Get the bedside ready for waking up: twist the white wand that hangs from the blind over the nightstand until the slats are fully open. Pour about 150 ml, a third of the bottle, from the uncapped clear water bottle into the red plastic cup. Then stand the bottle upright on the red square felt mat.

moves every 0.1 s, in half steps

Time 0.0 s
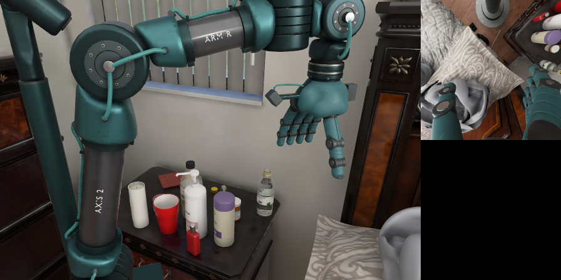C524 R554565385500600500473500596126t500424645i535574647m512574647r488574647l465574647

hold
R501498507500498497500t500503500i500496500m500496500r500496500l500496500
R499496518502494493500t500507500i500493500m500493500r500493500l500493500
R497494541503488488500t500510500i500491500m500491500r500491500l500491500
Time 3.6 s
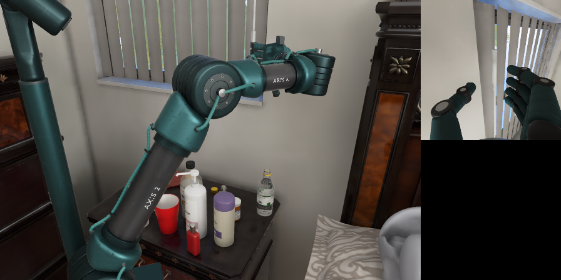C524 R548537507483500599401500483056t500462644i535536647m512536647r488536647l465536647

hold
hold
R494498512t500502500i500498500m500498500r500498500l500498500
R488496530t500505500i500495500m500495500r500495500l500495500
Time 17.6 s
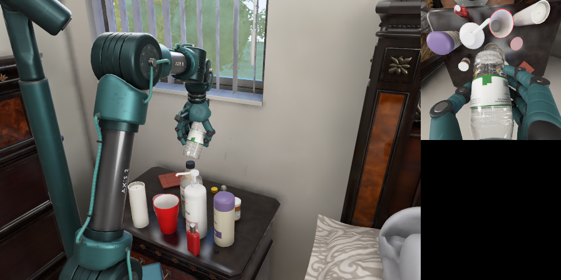C524 R486604491496599510416491553057t500460644i535528647m512536647r488533647l465522645

R398496481472528497500
R405518483472528497500
R415534486472528494500
R422550482472528494500
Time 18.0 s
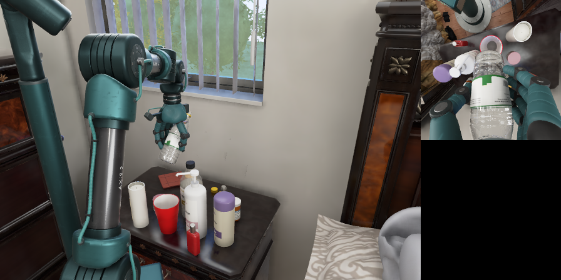C524 R468609488499600490428506569057t500460644i535528646m512536647r488533647l465522645

R427560476474528493500
R436566461474524490500
R442570446474522487500t500517497r500490499
R453568430475518484500
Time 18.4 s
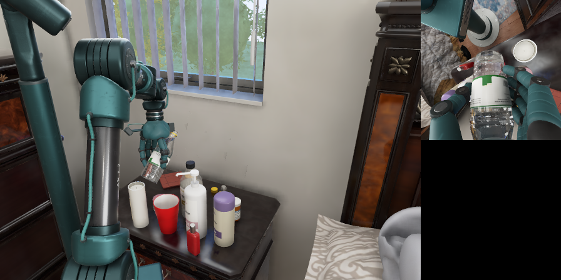C524 R455623478503596472442525578057t500460644i535528646m512536647r488534647l465522645

R464562419479514483500
R475558413482506484500
R486558409486500486500
R496564414488492489500
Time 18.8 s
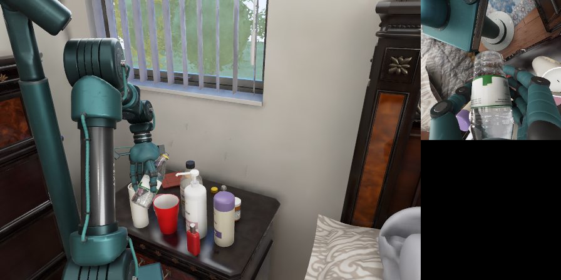C524 R450636460513591461448540576057t500460644i535529646m512536647r488534647l465522645

R503568426495486494500
R503568446500484500500
R503560465504484505500
R501544482504486505500
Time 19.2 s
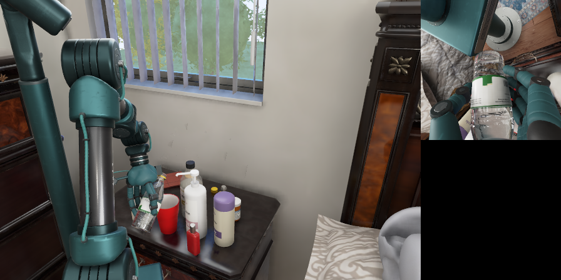C524 R451650450517591462440540570057t500461644i535529646m512536647r488534647l465522645

R498526491504490505500
R499510498
hold
hold
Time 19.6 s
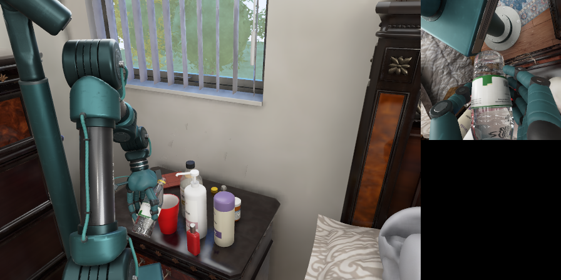C524 R451653449517592464438538568057t500461644i535529646m512536647r488534647l465522645

hold
hold
hold
hold
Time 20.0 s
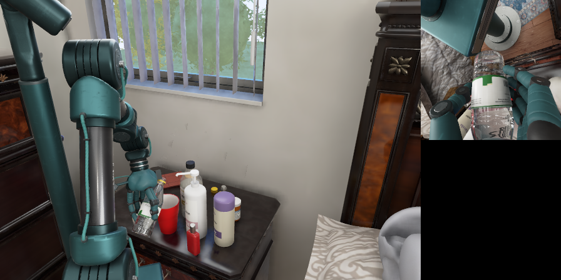C524 R451653450517592464438538568057t500461644i535529646m512536647r488534647l465522645

hold
hold
R500498500498500501500
R499502498491500505500
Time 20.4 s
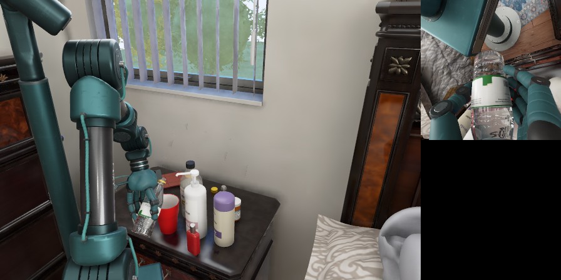C524 R451653449516592463438538568057t500461644i535529646m512536647r488534647l465522645

R499506496483498508500
R499510496477498510500
R498508497474500513500
R496506495470500514500
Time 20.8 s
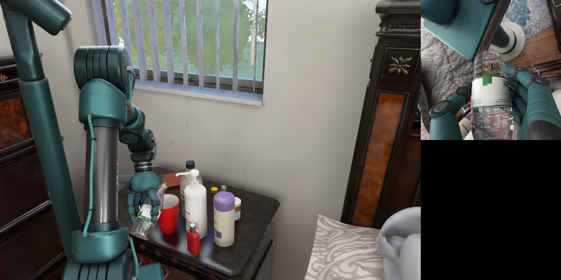C524 R450655448509585449434544561057t500461644i535529646m512536647r488534647l465522645

R498504494470500514500
R498500494473500511500
R498498494476500509500
R497494492479500509500
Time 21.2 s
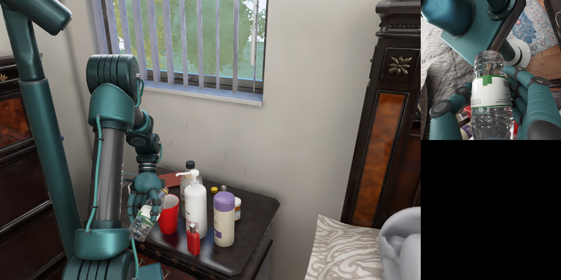C524 R449655446503575434430549552057t500461644i535529646m512536647r488534647l465522645

R497492492479500509500
R498490494479500509500
R496492495481500508500
R498492494485500507500
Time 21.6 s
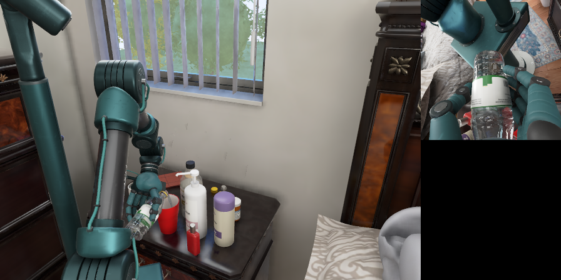C524 R449653445499565424427551545057t500461644i535529646m512536647r488534647l465522645

R498494494488500504500
R499494496492500503500
R499494498492500503500
hold
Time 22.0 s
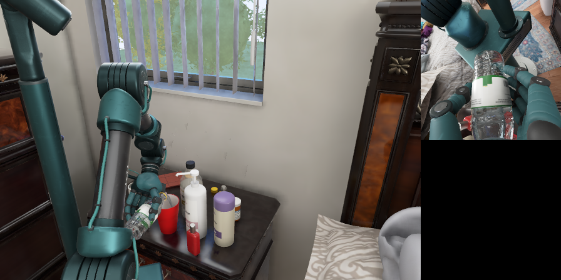C524 R448652444497560420425552541057t500461644i535529646m512536647r488534647l465522645

hold
hold
R501498502
hold
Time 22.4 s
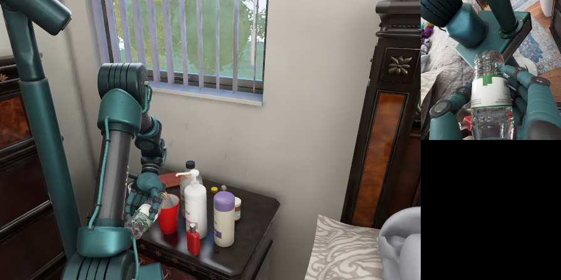C524 R448652444497560420425552541057t500461644i535529646m512536647r488534647l465522645

R501500504
hold
hold
R501498502
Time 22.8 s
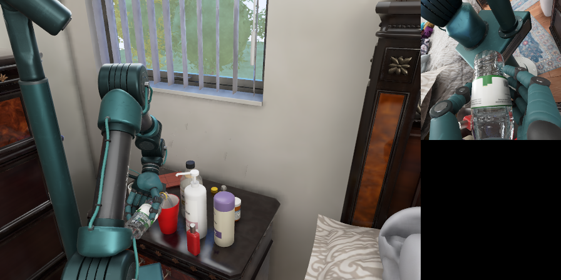C524 R449652445497560420425552541057t500461644i535529646m512536647r488534647l465522645

hold
R501498502
R500498503
hold
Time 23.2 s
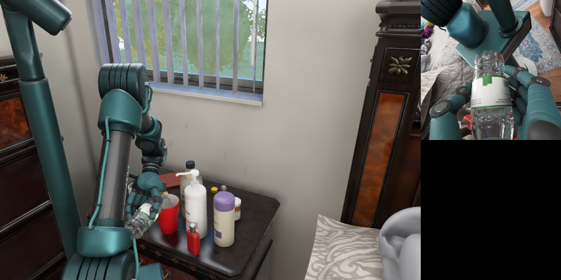C524 R449652445497560420425552541057t500461644i535529646m512536647r488534647l465522645

hold
R501498502
hold
hold
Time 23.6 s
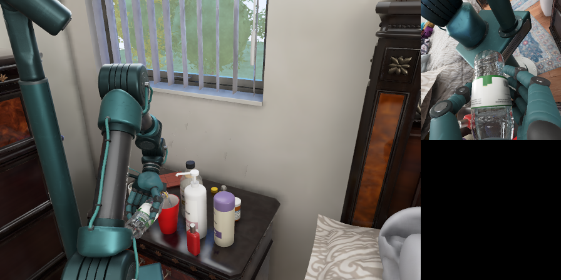C524 R449652445497560420425552541057t500461644i535529646m512536647r488534647l465522645

R501500502
R501504504509500495500
R501508504519500492500
R501508504528500488500
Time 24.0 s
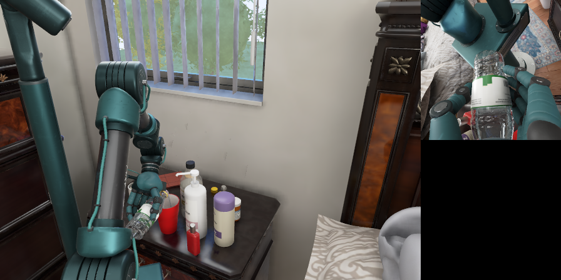C524 R449653446500566425427551546057t500461644i535529646m512536647r488534647l465522645

R502510506534500485500
R503504508536500484500
R503498508539500485500
R503492508539500485500
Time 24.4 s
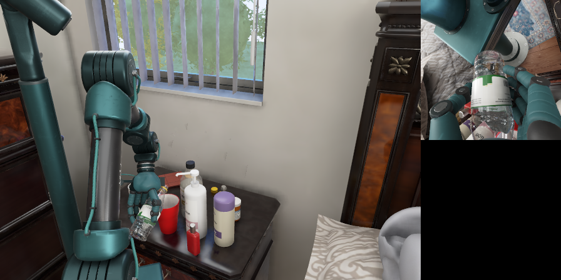C524 R450655448508583445433545559057t500461644i535529646m512536647r488534647l465522645

R501488507539500485500
R503484508536500484500
R502482506533500487500
R501488504521500491500
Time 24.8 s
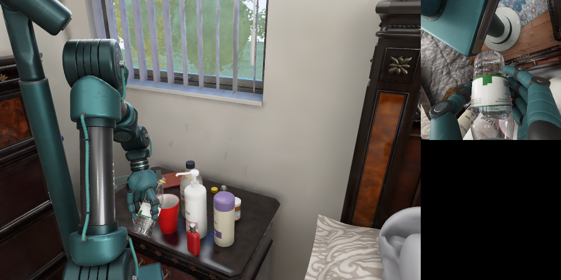C524 R451652449517592466437537569056t500461644i535529646m512536647r488534647l465522645

hold
hold
hold
hold
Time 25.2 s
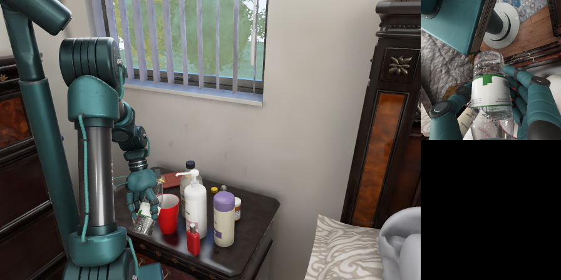C524 R451652450518593467438536569056t500461644i535529646m512536647r488534647l465522645

hold
hold
hold
hold
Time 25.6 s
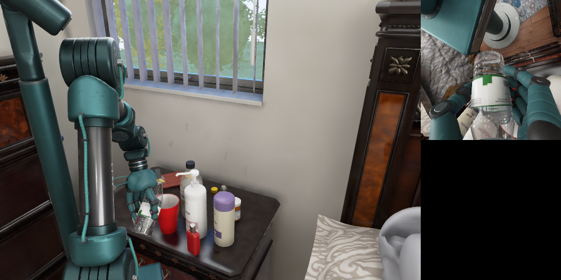C524 R451652450518593467438536569056t500461644i535529646m512536647r488534647l465522645

hold
hold
hold
hold
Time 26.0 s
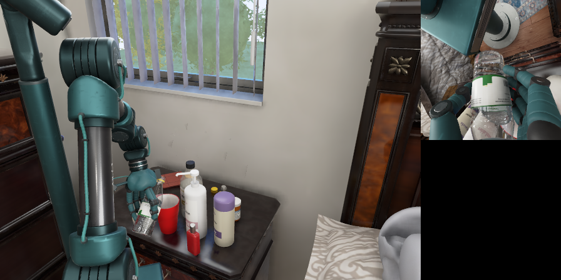C524 R451652450518593467438536569056t500461644i535529646m512536647r488534647l465522645

hold
hold
hold
R501484502497498500500
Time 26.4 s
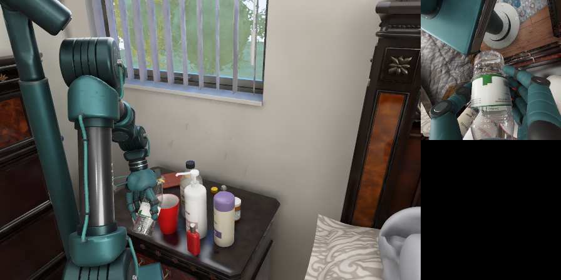C524 R451652450518593467437536569056t500461644i535529646m512536647r488534647l465522645

R505466506494498502500
R505442529494496502500
R505430552494492502500
R498426575498490501500
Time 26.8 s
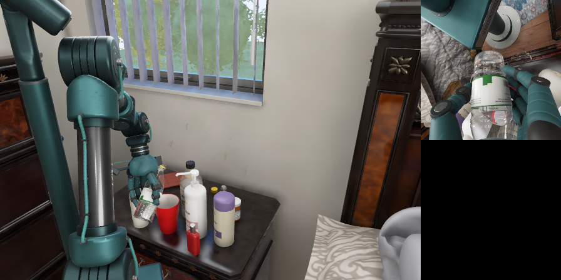C524 R452640457518592464434538565056t500461644i535529646m512536647r488534647l465522645

R496434588502490503500
R493440595510488503500
R497444597515484503500
R502448590522480503500
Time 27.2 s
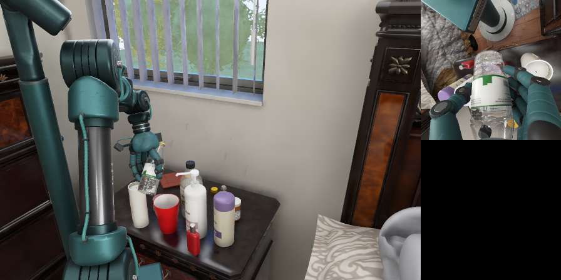C524 R451628476518595474427531561056t500461644i535529646m512536647r488534647l465522645

R510456587528478500500
R515468580530476496500
R517482576530476496500
R515496580532476495500
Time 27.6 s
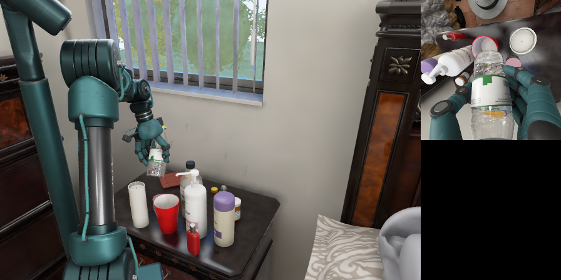C524 R454623493522597497418521553056t500461644i535529646m512536647r488534647l465522645

R511510585533478494500
R503524594533480497500
R500534600532482498500
R498542601528484500500
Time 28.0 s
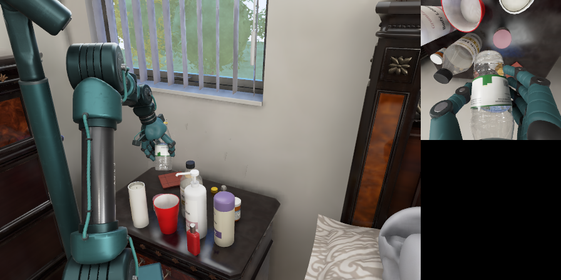C524 R455628513524595521412512545056t500461644i535529646m512536647r488534647l465522645

R498548601527484502500
R498552601524484501500
R499556598522484503500
R499562595520484502500
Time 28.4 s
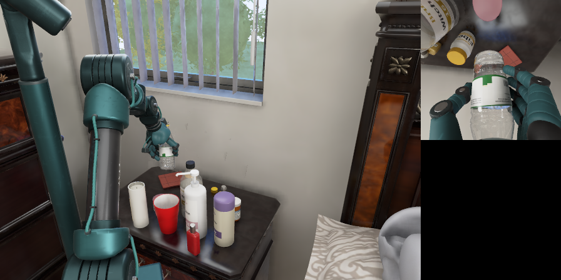C524 R456639533520591538407505537056t500461644i535529646m512536647r488534647l465522645

R502564593520486502500
R498566591520486502500
R498568588518484504500
R496574582518482504500
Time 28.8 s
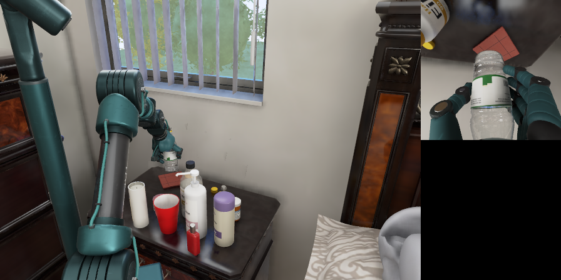C524 R455652552514586550404500527056t500461644i535529646m512536647r488534647l465522645

R497576571518482504500
R499576550517484505500
R498568527514486504500
R497554510
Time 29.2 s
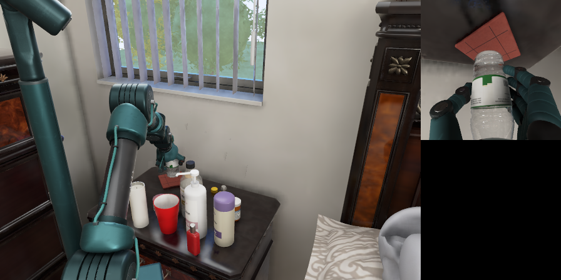C524 R455667562507580559401496517056t500461644i535529646m512536647r488534647l465522645

R498542501
R502526499
R500518497
hold
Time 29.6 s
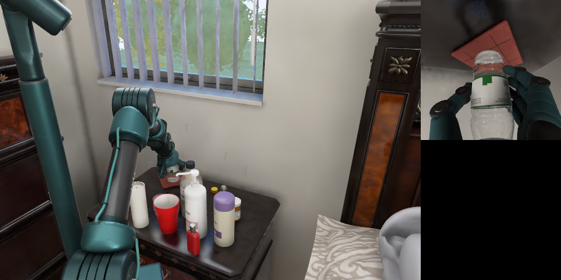C524 R455672562506580560401495516056t500461644i535529646m512536647r488534647l465522645

hold
R500498500
hold
hold
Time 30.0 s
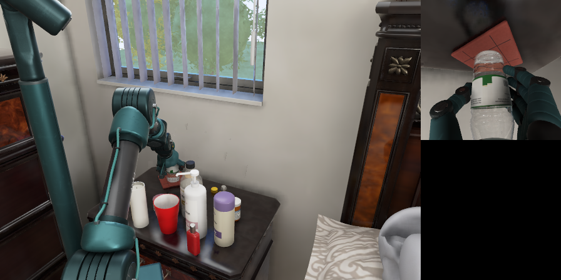C524 R455672562506580560401495516056t500461644i535529646m512536647r488534647l465522645

R499500498t500509499i500496499m500495499r500495499
Rt500499500i500499500m500499500r500499500
Ri500501500m500501500r500501500l500501500
hold
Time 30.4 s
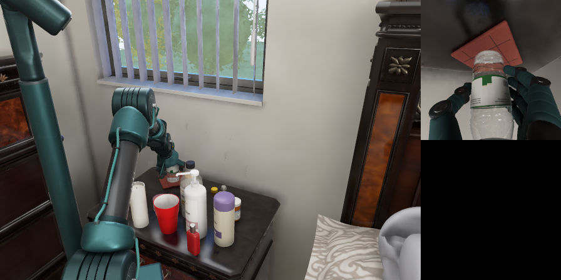C524 R455672561506580560401495516060t500458644i535530647m512537647r488535647l465523645

Rt500499500i500501500m500501500r500501500l500502500
Ri500502500m500501500r500501500l500502500
Rt500496500i500506500m500505500r500505500l500506500
R500500497t500491500i500512500m500508500r500509500l500513501
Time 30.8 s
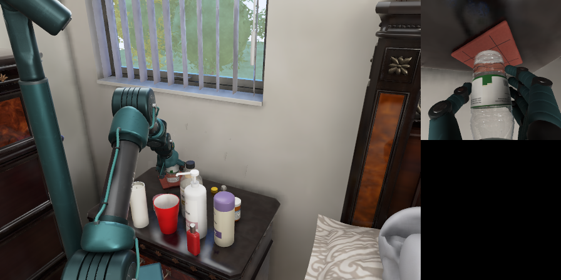C524 R455672561506580560401495516065t500457644i535533647m512540647r488538647l465527645

R501496494t500489500i500515500m500510500r500511499l500520501
R500488490t500488500i500515500m500511500r500511499l500521501
R497476480t500488500i500514500m500511500r500511500l500519501
R495466468t500487500i500513500m500511500r500511500l500515500
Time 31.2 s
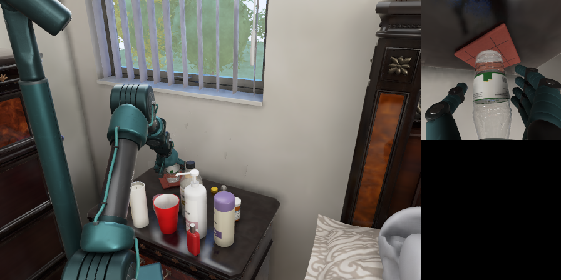C524 R454669558506580560401495516090t500445645i535551647m512553647r488551647l465551647

R492454455t500489500i500510500m500509500r500510500l500511500
R491444446t500493500
R491436443t500497500m500502500
R491432443t500500499
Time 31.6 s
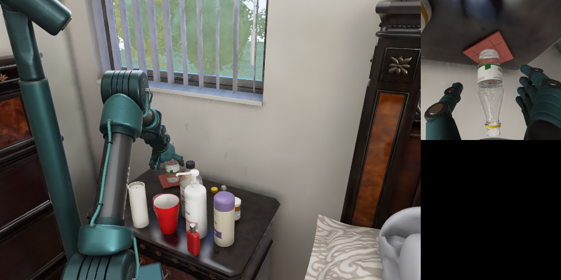C524 R453657548506580560401495516104t500438645i535559647m512560647r488559647l465559647

R492430445
R491428451
R495426458m500500499
R494428467
